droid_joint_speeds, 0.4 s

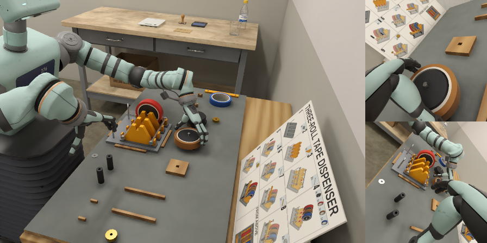R joints 82 90 -47 115 142 -78 -3, 476 -219 176, 0 0 -100, 32 95 0, 81, tips 13 -27 94, 18 105 94, 3 106 95. L joints 73 32 -29 75 85 -87 39, 667 64 42, -13 -22 -97, -87 50 0, 81, tips 12 22 97, 17 -105 94, 3 -103 97. Torso joints 134. Base. Camera 820 -727 621, -18 82 -54, 97 25 5

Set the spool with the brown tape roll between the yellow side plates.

[0.00, 0.00, 0.00, 0.00, 0.00, 0.00, 0.00, 0.00, 0.000, 0.000, 0.000, 0.000, 0.000, 0.000, 0.000, 0.000, 0.000, -0.05, -0.06, 0.24, -0.38, 0.54, 0.04, -0.20, 0.00, 0.000, 0.001, -0.002, 0.000, 0.004, 0.005, 0.002, -0.001, 0.000, 0.000, 0.000, 0.000, 0.000]
